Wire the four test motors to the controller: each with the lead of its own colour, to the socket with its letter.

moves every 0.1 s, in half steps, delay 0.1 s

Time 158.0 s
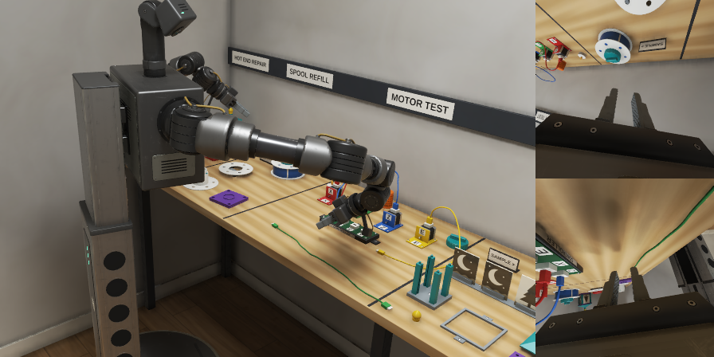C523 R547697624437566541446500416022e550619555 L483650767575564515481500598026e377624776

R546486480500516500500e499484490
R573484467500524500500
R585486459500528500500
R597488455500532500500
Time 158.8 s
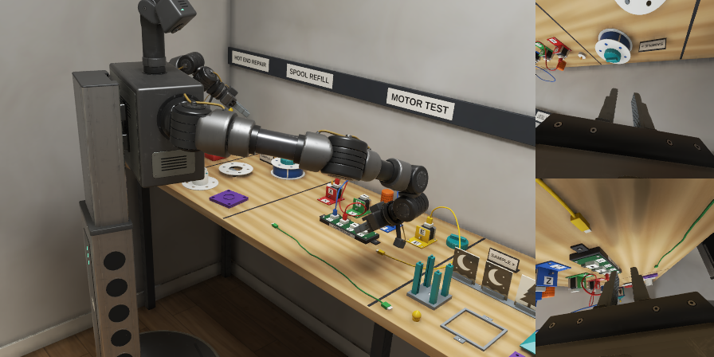C523 R578693610454566560421500439022e550616554 L483650767575564515481500598026e376622776

R570516470500520500500
R550514479500514500500
R531512485500510500500
R518506492
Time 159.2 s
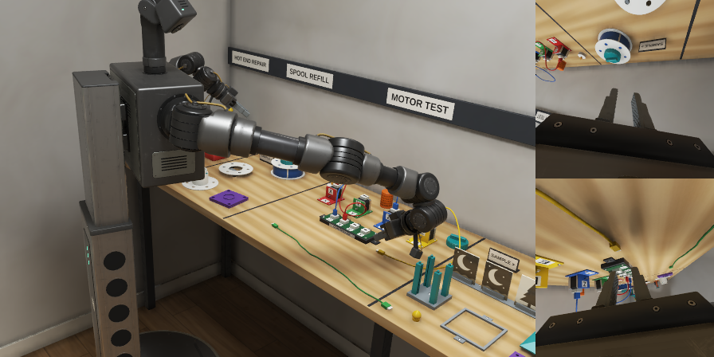C523 R591696605462566565414500449025e550621563 L484650767575564515481500598026e376622776

R511504494499504498500
hold
R500502500500500500500
hold
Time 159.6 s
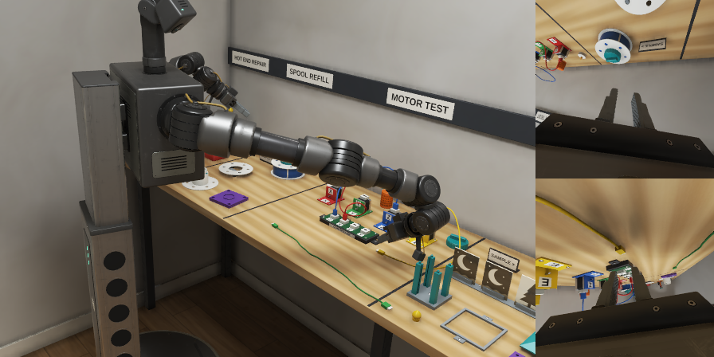C523 R593696604464566566412500452025e550623564 L483650767575564515481500598026e376622776

hold
hold
R499512503 Le495488497
R497526503
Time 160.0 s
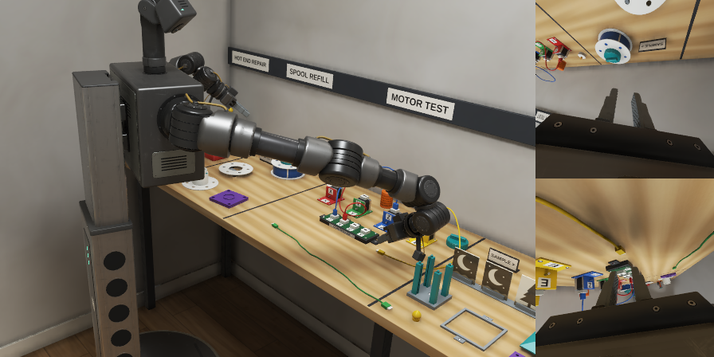C523 R592697604464566566413500451025e550623565 L483650767575564515481500598026e376622776

R497540505
R497544503
R499536504
R500526500
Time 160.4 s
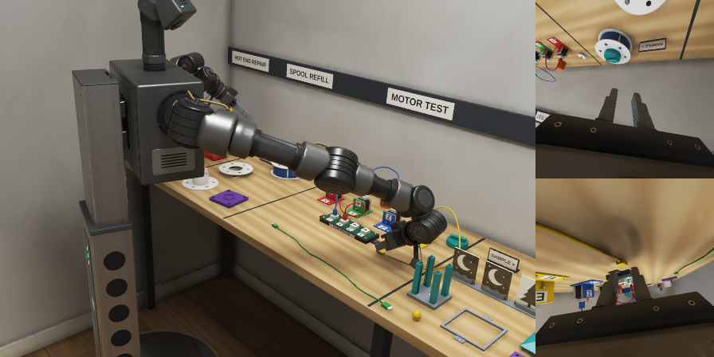C523 R592704605463566566413500451025e548630568 L483651767575564515481500598026e375621776

R500518500
R500512500
hold
hold
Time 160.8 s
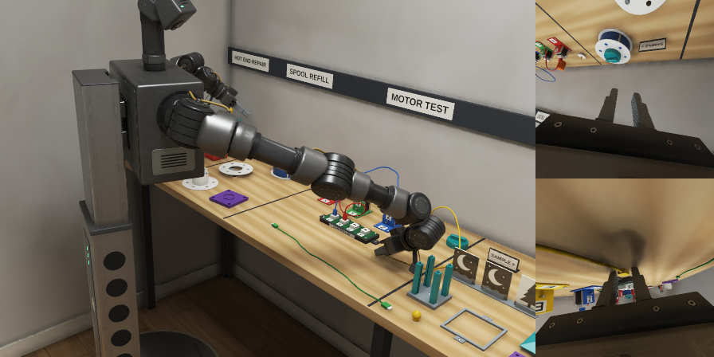C523 R592708605463566566413500451025e546634570 L483650767575564515481500598026e375621776

hold
R500502500500500500475
hold
hold
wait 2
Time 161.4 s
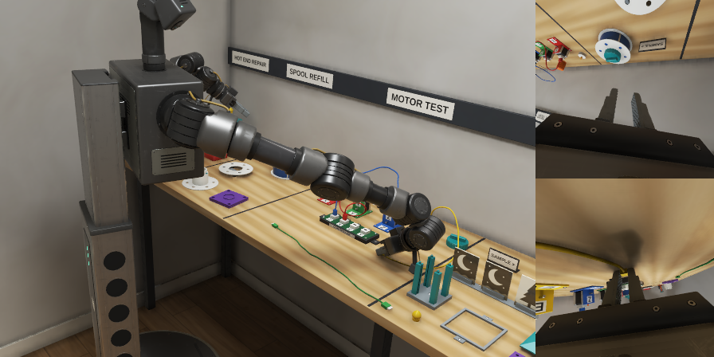C523 R592708605463566566413500451012e546635570 L483650767575564515481500598026e375621776

hold
R503492501
R503476501
R500460500
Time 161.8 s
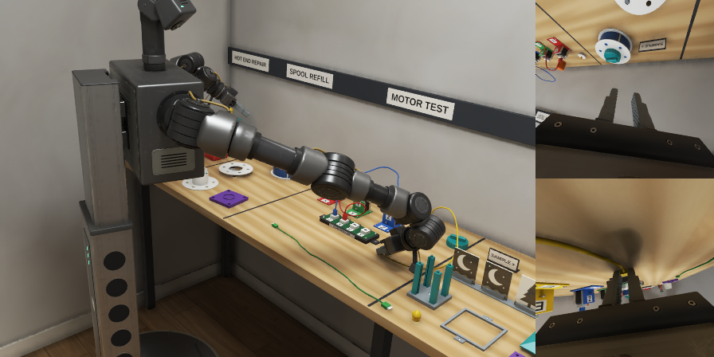C523 R592707605463566566413500451012e546634570 L483650767575564515481500598026e375621776

R497454499e514452485
R497462499e509464491
Re504486499
R500496500
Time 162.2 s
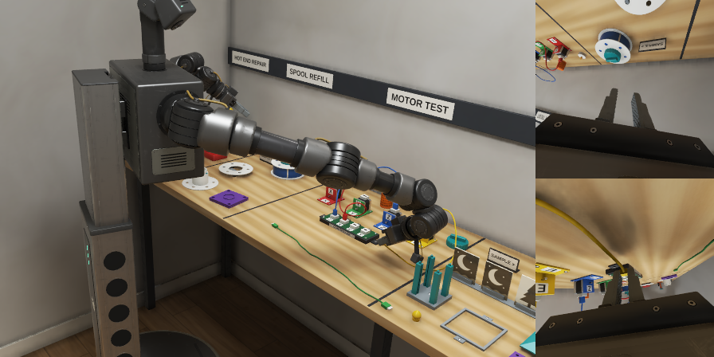C523 R592699605464566566413500451012e549626567 L483650767575564515481500598026e375621776

hold
hold
R497482503499494490500
R494466506496486480500
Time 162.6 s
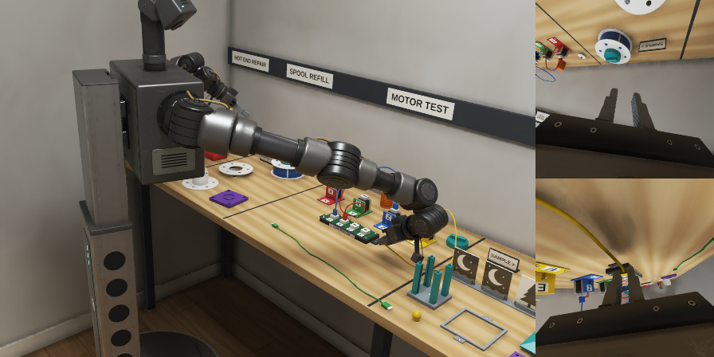C523 R592699605464566565413500451012e549625567 L483650767575564515481500598026e375621776

R491454509494476470500
R485452511492470465500
R484452514492466458500
R484456514492466458500
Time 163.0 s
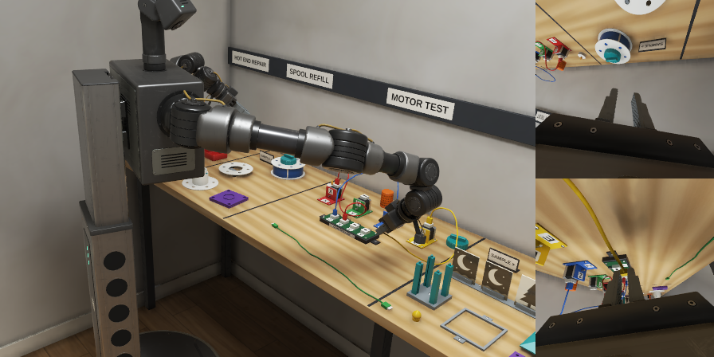C523 R590690607469576557424517437012e550613558 L483650767575564515481500598026e375621776

R483460518492466456500
R480462523492464456500
R477468525492466456500
R475472525492466458500
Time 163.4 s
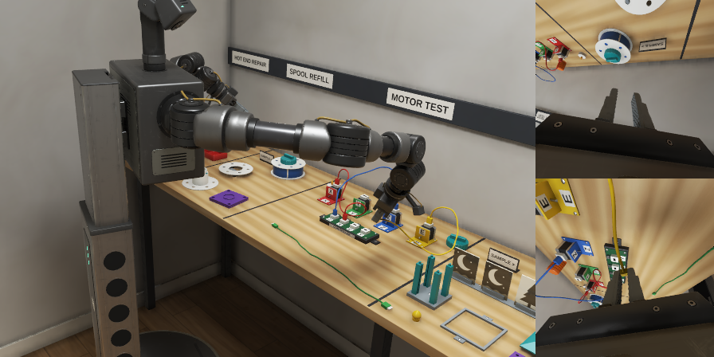C523 R586682611482587546450532419012e549604546 L483650767575564515481500598026e375621776

R473474526492466456500
R470480529492464456500
R468486530492464456500
R466494530492466458500e497482492
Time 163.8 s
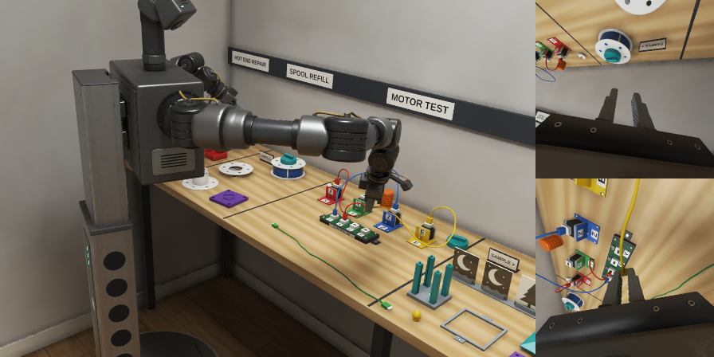C523 R580677616500592538483538409012e547599540 L483650767575564515481500598026e375621776

R466502530492466458500
R468512530494464458500
R472518528494464456500
R473526526492466456500
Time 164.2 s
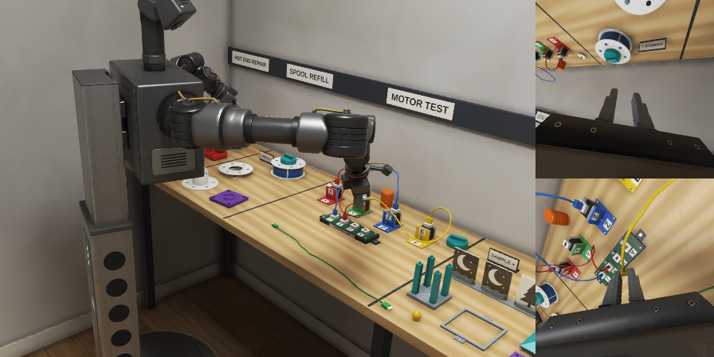C523 R574678623518591536517533407012e547597540 L483650767575564515481500598026e375621776

R479532526492466456500
R485538526492466456500
R494540525494466458500
R498544526494466458500
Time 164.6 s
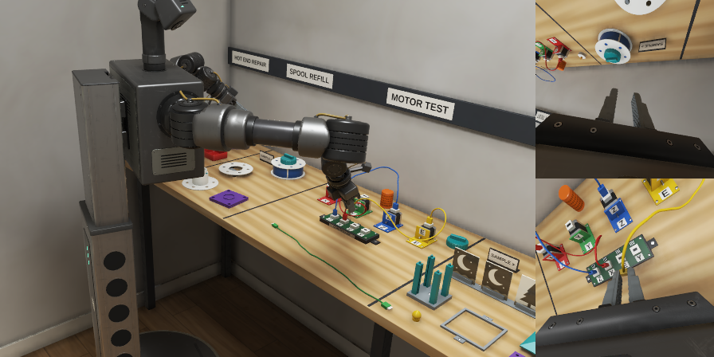C523 R570685628537585538547518414012e548602543 L483650767575564515481500598026e375621776

R506546523494472464500e501544510
R509544522495480472500
R510532518496486482500
R508520510499492490500
